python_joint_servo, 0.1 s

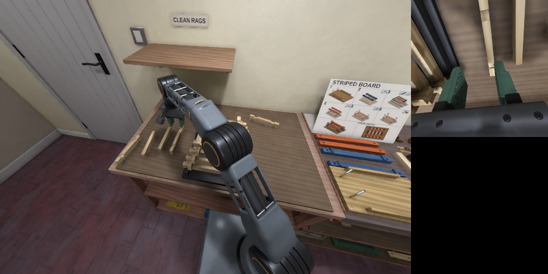R joints -45 45 50 0 86 45, 472 413 956, -1 0 -100, 0 100 0, 41. Torso joints 372. Base. Camera 17 182 1398, 66 13 -74, 20 -98 0
arm.servo_j([-0.785, 0.781, 0.865, 0.004, 1.499, 0.785])
arm.gripper.move(0.041)
torso.move(0.372)
base.move(0.000, 0.000, 0.000)

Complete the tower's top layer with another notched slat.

arm.servo_j([-0.796, 0.861, 0.868, 0.006, 1.411, 0.795])
